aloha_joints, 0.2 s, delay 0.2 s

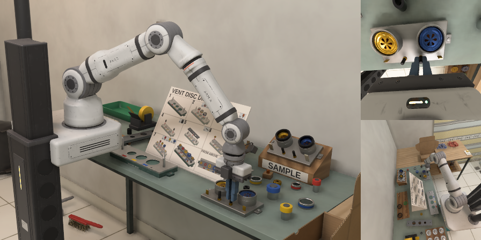R joints 74 57 84 0 40 -76, 229 -592 44, 0 1 -100, 4 -100 -1, 9. Torso joints 573. Base. Camera -839 -1476 740, 65 69 -30, 73 -68 2
[1.293, 0.992, 1.465, 0.002, 0.696, -1.333, 0.08, 0.573, 0.000, 0.000, 0.000]

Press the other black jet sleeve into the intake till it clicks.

[1.293, 1.018, 1.452, 0.002, 0.683, -1.333, 0.00, 0.572, 0.000, 0.000, 0.000]
